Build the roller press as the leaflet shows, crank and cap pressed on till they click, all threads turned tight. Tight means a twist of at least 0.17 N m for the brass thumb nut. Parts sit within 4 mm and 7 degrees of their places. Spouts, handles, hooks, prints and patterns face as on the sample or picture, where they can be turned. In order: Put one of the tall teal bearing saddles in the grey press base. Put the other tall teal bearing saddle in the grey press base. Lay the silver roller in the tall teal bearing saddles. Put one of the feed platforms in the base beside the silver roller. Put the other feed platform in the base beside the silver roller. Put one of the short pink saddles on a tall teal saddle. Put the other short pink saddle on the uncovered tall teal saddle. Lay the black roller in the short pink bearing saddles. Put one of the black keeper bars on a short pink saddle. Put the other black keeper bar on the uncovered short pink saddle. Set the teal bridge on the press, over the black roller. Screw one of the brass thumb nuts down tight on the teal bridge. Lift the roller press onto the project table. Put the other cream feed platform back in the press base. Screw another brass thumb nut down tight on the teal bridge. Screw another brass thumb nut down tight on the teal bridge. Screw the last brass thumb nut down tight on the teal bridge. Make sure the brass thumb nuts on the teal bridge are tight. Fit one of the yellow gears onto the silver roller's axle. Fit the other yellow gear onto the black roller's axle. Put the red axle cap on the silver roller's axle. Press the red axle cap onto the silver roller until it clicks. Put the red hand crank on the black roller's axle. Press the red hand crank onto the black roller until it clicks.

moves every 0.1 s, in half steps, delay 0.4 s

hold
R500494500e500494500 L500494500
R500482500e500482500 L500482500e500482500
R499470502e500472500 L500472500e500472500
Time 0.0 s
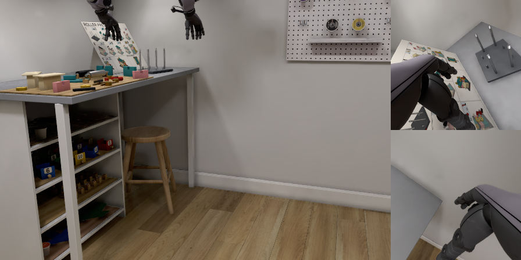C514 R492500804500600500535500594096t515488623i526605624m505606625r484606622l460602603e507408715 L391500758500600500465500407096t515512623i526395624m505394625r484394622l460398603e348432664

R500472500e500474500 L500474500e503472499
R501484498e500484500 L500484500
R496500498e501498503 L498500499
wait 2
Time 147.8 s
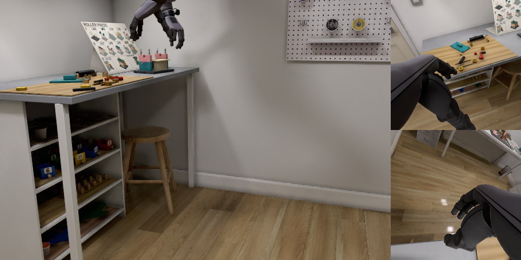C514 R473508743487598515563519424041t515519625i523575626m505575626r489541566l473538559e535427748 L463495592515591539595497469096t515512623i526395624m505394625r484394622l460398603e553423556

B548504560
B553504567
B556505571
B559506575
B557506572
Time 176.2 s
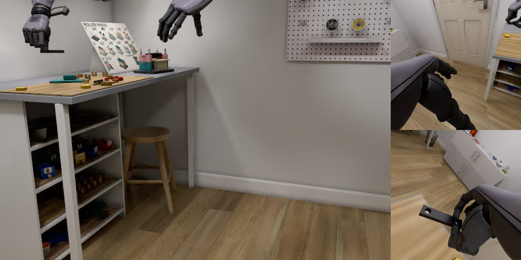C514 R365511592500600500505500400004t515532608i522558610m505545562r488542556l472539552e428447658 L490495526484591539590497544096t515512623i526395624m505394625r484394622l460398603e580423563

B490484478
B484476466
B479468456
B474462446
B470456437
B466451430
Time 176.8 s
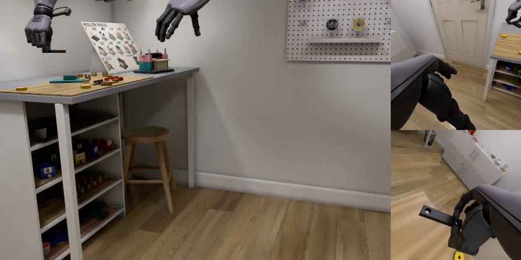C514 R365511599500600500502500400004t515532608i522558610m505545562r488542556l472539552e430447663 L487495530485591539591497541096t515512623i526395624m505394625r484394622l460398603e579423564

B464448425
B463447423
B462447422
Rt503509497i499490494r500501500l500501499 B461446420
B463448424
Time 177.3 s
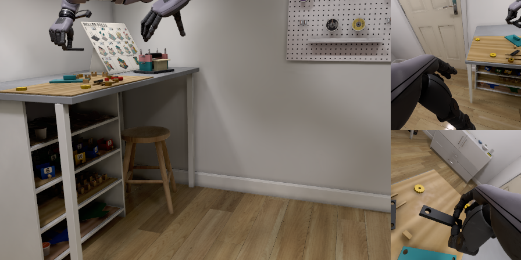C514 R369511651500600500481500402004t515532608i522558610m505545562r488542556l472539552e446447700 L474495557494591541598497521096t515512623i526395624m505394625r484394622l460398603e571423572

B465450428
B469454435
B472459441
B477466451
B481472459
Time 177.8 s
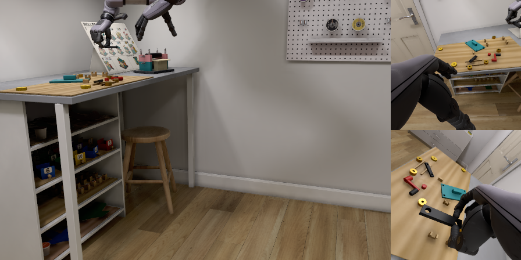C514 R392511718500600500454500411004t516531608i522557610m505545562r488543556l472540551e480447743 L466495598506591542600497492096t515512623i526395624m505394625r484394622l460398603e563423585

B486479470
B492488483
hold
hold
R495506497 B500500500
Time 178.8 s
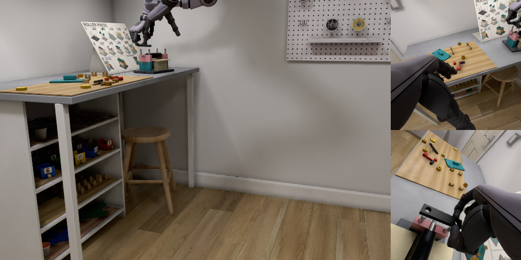C514 R425511766500600500434500425005t516531608i522557610m505545562r488543556l472540551e516447769 L468495632515591539595497469096t515512623i526395624m505394625r484394622l460398603e559423596

R501502503497502501500
R502506505490504497500
R503508508488504496500
R500510504
R502512501498502499500
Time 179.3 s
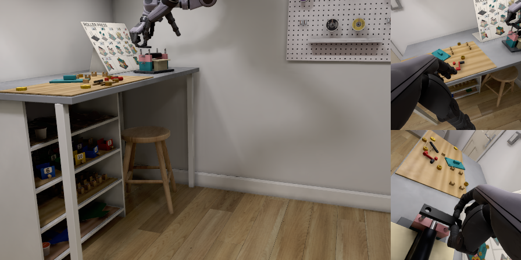C514 R425513766500600500434500425005t516531608i522557610m505545562r488543556l472540551e515448768 L469495632515591539595497469096t515512623i526395624m505394625r484394622l460398603e559423596

R501512498
R500510500
R500512500
R500512500
R500512500
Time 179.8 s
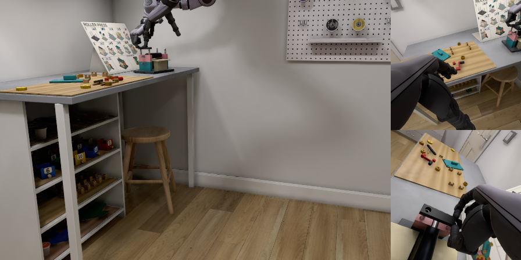C514 R425515767501600494432496427005t516531608i522557610m505545562r488543556l472540551e514447770 L469495632515591539595497469096t515512623i526395624m505394625r484394622l460398603e559423596

R499510502
R499512502
R500512500
R500512500
R500510500
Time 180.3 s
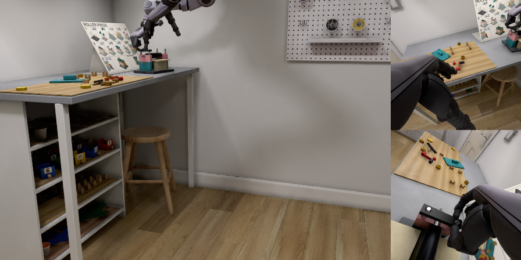C514 R425518767501600494432496427005t516531608i522557610m505545562r488543556l472540551e513448769 L469495632515591539595497469096t515512623i526395624m505394625r484394622l460398603e559423596

R500508500
R500506500
R500504500
hold
hold
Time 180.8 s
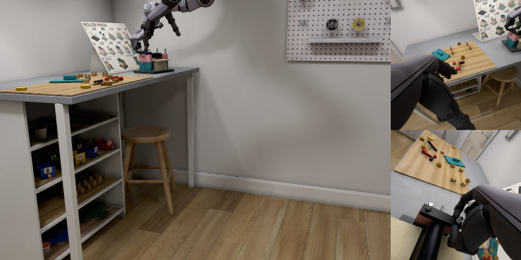C514 R425521767501600494432496427004t516531608i522557610m505545562r488543556l472540551e512448768 L469495632515591539595497469096t515512623i526395624m505394625r484394622l460398603e559423596

hold
Rt501504498i500495497
Rt500499500i500499500
Ri500501500
hold
Rt500499500i500501500
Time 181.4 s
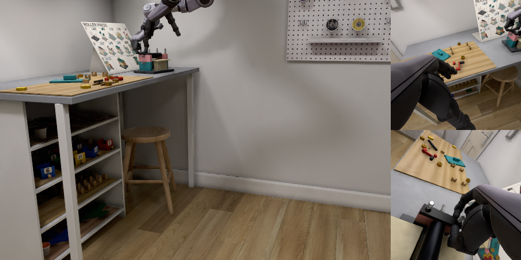C514 R425522767501600494432496427004t516531608i522557610m505545562r488543556l472540551e511448768 L469495632515591539595497469096t515512623i526395624m505394625r484394622l460398603e559423596

Rt500498500i500502500
Rt500494501i500506500m500500501r500499501l500500501
Rt500493500i501510500m500499506r500498505l500499504
Rt500496500i501507500r500497506l500499504
Rt500500499m500500506r500498506l500499505
Rt500501500m500500506r500499505l500499504
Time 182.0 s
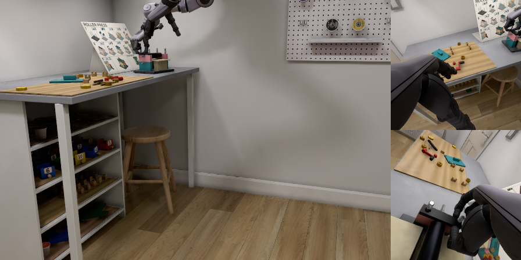C514 R425522767501600494432496427008t516529608i522560610m505545562r488543556l472540551e511448768 L469495632515591539595497469096t515512623i526395624m505394625r484394622l460398603e559423596

Rm500500505l500499504
Rr500500502l500499503
Rr500500501
Rm500500501
R500498500
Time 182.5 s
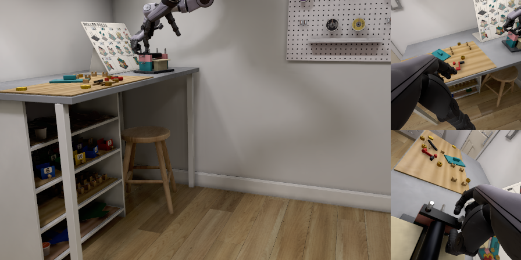C514 R425522767501600494432496427017t516524608i523568610m505544571r489540564l473539557e511448768 L469495632515591539595497469096t515512623i526395624m505394625r484394622l460398603e559423596

R500472500
R502432501
R502432501
R500468500
R499494497
hold
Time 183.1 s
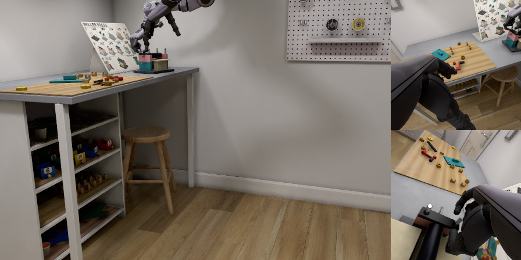C514 R425518767501600494432497427017t516524609i523568610m505544574r489540566l473538560e512448769 L469495632515591539595497469096t515512623i526395624m505394625r484394622l460398603e559423596

hold
hold
hold
R498500499
hold
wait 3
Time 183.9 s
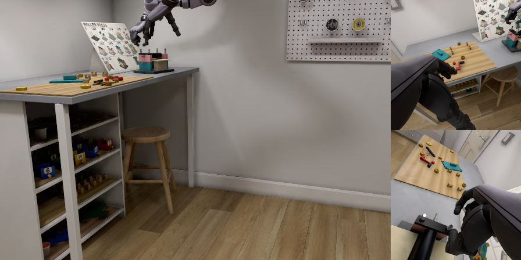C514 R425511767501600494432496427017t516524609i523568610m505544574r489540566l473538560e516446772 L469495632515591539595497469096t515512623i526395624m505394625r484394622l460398603e559423596

B502502505
B506505514
B511509525
B515512534
B518515543
B521518550
B525522558
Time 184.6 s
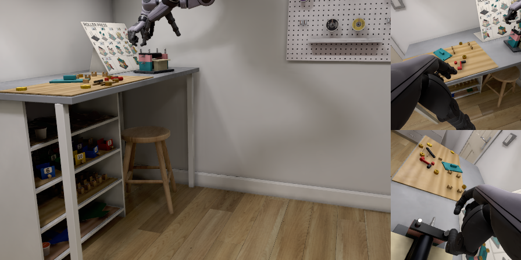C514 R421511764502600494434496425017t516524609i523568610m505544574r489540566l473538560e513446771 L468495630514591540596497472096t515512623i526395624m505394625r484394622l460398603e560423596

B527524564
B529526571
B531527575
R500500500 B532529578
B533530579
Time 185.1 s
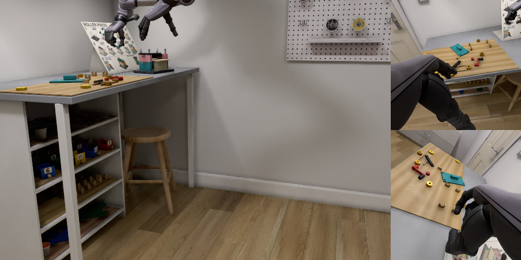C514 R396511737503600494448497415017t516524609i523568610m505544574r489540566l473538560e487446762 L466495614507591542599497489096t515512623i526395624m505394625r484394622l460398603e562423597

B533531581
B533530581
B533530581
B532529578
B532529576
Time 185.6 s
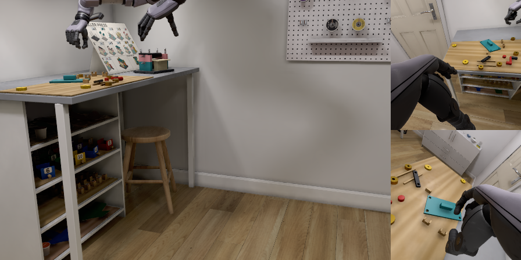C514 R366511685504600495475497403017t516524609i523568610m505544574r489540566l473538560e447446736 L469495588495591542598497518096t515512623i526395624m505394625r484394622l460398603e565423599

B530526570
B527524565
B525522561
B522519553
B519516544
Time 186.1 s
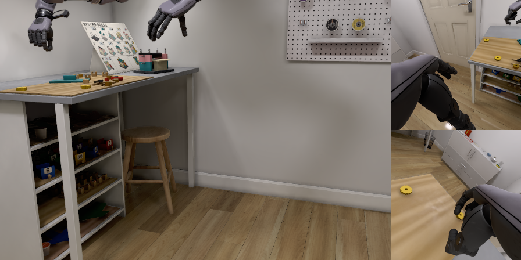C514 R352511627505600497504497400017t516524609i523568610m505544574r489540566l473538560e415446698 L479495563483591538589497546096t515512623i526395624m505394625r484394622l460398603e568423603

B515513537
B511510527
B507506517
B504503508
hold
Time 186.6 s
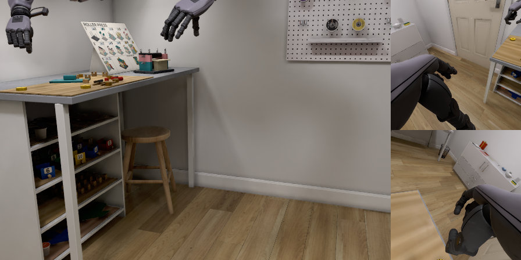C514 R353511586506600498524497403017t516524609i523568610m505544574r489540566l473538560e399446666 L490495549475591534578497563096t515512623i526395624m505394625r484394622l460398603e570423605

hold
R513502520498486499500
R526504542496470500500
R541514567494454499500
R552526584494442499500
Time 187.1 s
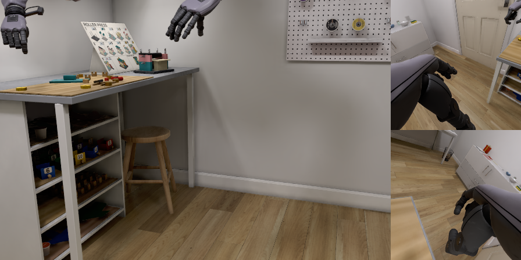C514 R355511577506600498528497404017t516524609i523568610m505544574r489540566l473538560e396446657 L493495546474591533575497566096t515512623i526395624m505394625r484394622l460398603e570423606

R558532591492434498500
R560532592492432498500
R558530591492434498500
R557530593492436498500
R557532593492434498500
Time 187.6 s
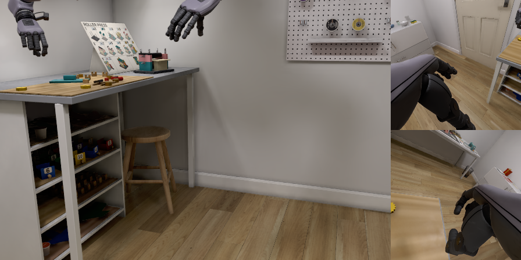C514 R364515592507600496561493421017t516524609i523568610m505544574r489540566l473538560e395442666 L493495546474591533575497566096t515512623i526395624m505394625r484394622l460398603e570423606

R558532591492434498500
R558532591494432499500
R558532591494434499500
R553528582494440499500
R548526575496446500500
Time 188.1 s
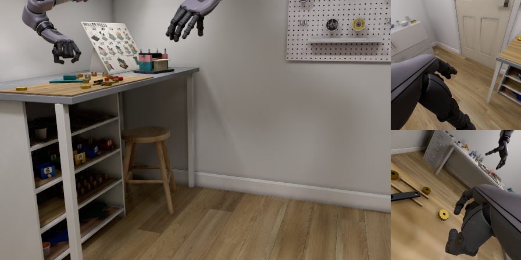C514 R379523616511599493595487472017t516524609i523568610m505544574r489540566l473538560e399440673 L493495546474591533575497566096t515512623i526395624m505394625r484394622l460398603e570423606

R538524559496456500500
R531520546498464499500
R520516532500476500500
R510514516500488500500
hold
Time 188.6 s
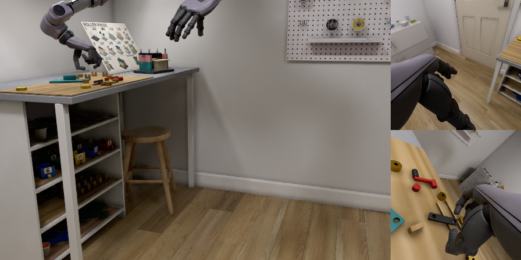C514 R393530638515599493596487526017t516524609i523568610m505544574r489540566l473538560e411442676 L493495546474591533575497566096t515512623i526395624m505394625r484394622l460398603e570423606

hold
R500500500
hold
R500504500
R501518498
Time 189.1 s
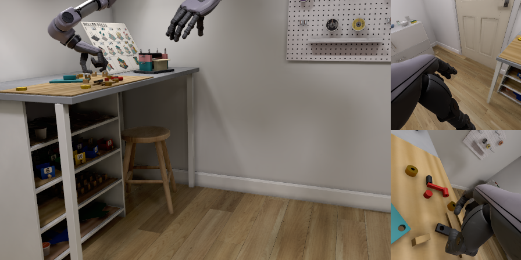C514 R397534644517598494590487541017t516524609i523568610m505544574r489540566l473538560e417443676 L493495546474591533575497566096t515512623i526395624m505394625r484394622l460398603e570423606

R501532498498500499500
R503538499496500498500
R500538500t500502500i500498500
R500530500t500505500i500494500
R501518498497498501500
R500510500i500494500
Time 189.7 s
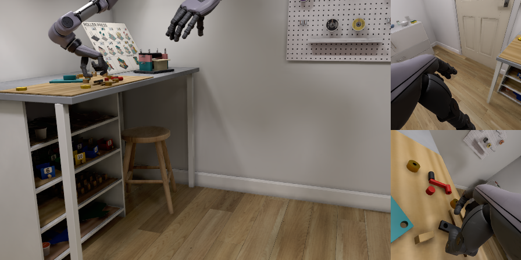C514 R397538644518598493590487541017t516524609i523568610m505544574r489540566l473538560e417445673 L493495546474591533575497566096t515512623i526395624m505394625r484394622l460398603e570423606

R500504500500500500500i500494500
Rt500501500i500494500
R500500500t500502500i500494499
Rt500500499i500498499
Rt501504498i500496497m500500498r500500499l500500498
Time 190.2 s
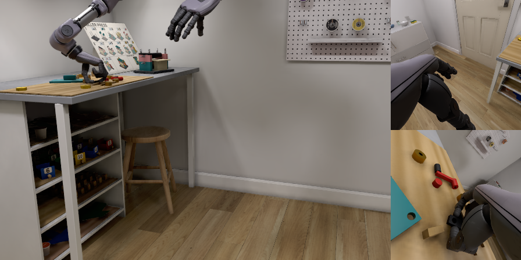C514 R397544644518598492590487542008t516529608i522561610m505544574r489540566l473538560e417447668 L493495546474591533575497566096t515512623i526395624m505394625r484394622l460398603e570423606

Rt501508497i499493495m500500497r500500497
Rt501510497i499492495m500500497l500500497
R500496500t501511496i499490495m500500497r500500497
R500478500m500500497r500500497l500500498
R497460496500502500500m500500497l500500498
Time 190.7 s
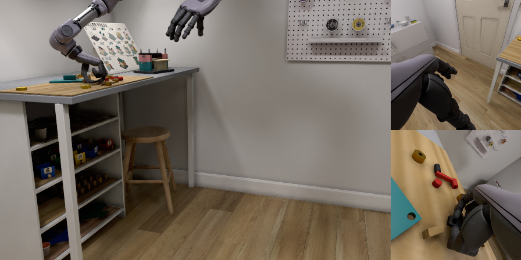C514 R397544644518598492590487541005t516530608i522557609m505544573r489540565l473538559e417447668 L493495546474591533575497566096t515512623i526395624m505394625r484394622l460398603e570423606

R483452476502516501500m500500497r500500497l500500498
R467452450504534502500
R451458431506546501500t503509497m500500497r500501497l500501498
R445466422506552501500
R443470416505554503500m500500497l500501498
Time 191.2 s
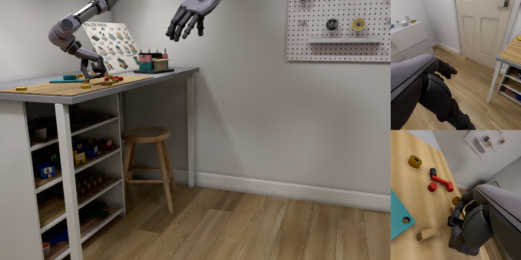C514 R397538643517598492591487539004t514531607i522556609m505544568r489540560l473538555e417446671 L493495546474591533575497566096t515512623i526395624m505394625r484394622l460398603e570423606

R447470418505554503500m500501498r500501499l500501498
R446470420506554501500
R444472419505554503500
R445472417505554503500r500501499l500501499
R445470417505554503500
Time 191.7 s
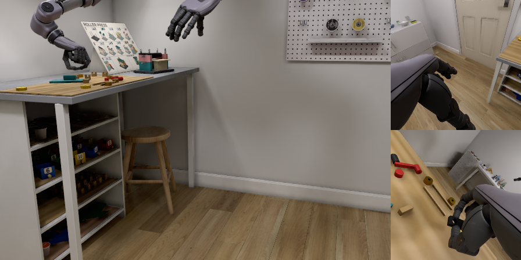C514 R383528623511599492599489496004t514531608i522556609m505544564r488541557l473539552e405443672 L493495546474591533575497566096t515512623i526395624m505394625r484394622l460398603e570423606

R441470415505554503500
R445470417505554503500
R447470418505554503500
R445470417504554504500
R449474423504550504500
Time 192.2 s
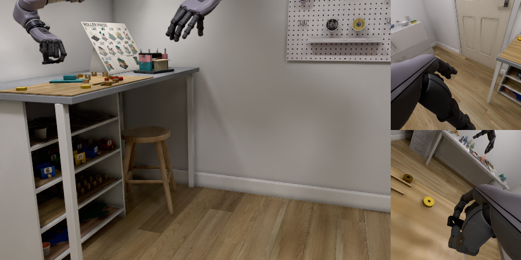C514 R368520601506600494585492448004t514531608i522556609m505545563r488543556l472540550e396443666 L493495546474591533575497566096t515512623i526395624m505394625r484394622l460398603e570423606

R454476430505546503500
R463484444505538503500
R469492454503530504500
R479498470501520503500
R486500480502514501500
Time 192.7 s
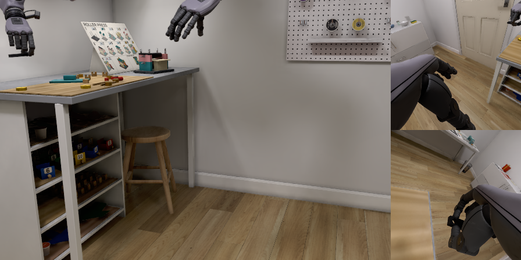C514 R354513580501600498551497414004t514531608i522556609m505545563r488543556l472540550e393445657 L493495546474591533575497566096t515512623i526395624m505394625r484394622l460398603e570423606

R494500490
Rt503510496m500500499
hold
hold
hold
